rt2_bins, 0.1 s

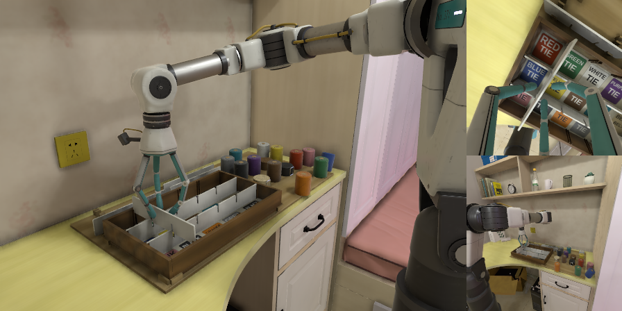R 560 -128 100, 0 5 -100, -39 -92 -4, 34, tips 0 -24 199, 20 12 200, -20 12 200. Base. Camera 199 515 494, 26 -91 -34, -96 -28 0

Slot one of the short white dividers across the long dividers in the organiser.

0 131 135 131 127 127 126 162 128 124 128 132 131 128 124 131 128 128 128 128
